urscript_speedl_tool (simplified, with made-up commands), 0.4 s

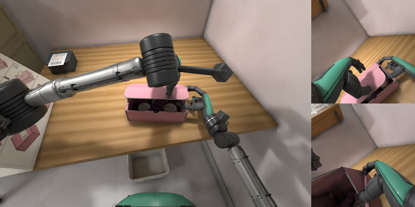R 113 412 371, -81 23 54, 51 -19 84, 60, tips 15 9 124, 23 84 125, 6 83 125, -10 40 66, -21 39 59. L 47 293 311, 3 98 18, -18 19 -97, 48, tips 15 -15 124, 23 -79 126, 6 -78 125, -10 -40 66, -21 -39 60. Base. Head 0 44. Camera 497, 0 78 63, 100 0 0

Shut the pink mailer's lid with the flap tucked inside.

right: speedl(in_tool([-0.002, -0.002, 0.000, 0.00, 0.00, 0.00]), a=5)
right: rq_move(92)
right: set_thumb([0.000, 0.000, 0.000])
right: set_index([0.000, 0.000, 0.000])
right: set_middle([0.002, 0.000, -0.001])
right: set_ring([0.000, 0.000, 0.000])
right: set_little([0.000, 0.000, 0.000])
left: speedl(in_tool([-0.002, 0.006, 0.079, 0.32, 0.01, -0.01]), a=5)
left: rq_move(127)
left: set_thumb([0.000, 0.000, 0.000])
left: set_index([0.000, 0.000, 0.000])
left: set_middle([0.000, 0.000, 0.000])
left: set_ring([0.000, 0.000, 0.000])
left: set_little([0.000, 0.000, 0.000])
set_base([0.000, 0.000, 0.000])
set_head([0.00, 0.00])
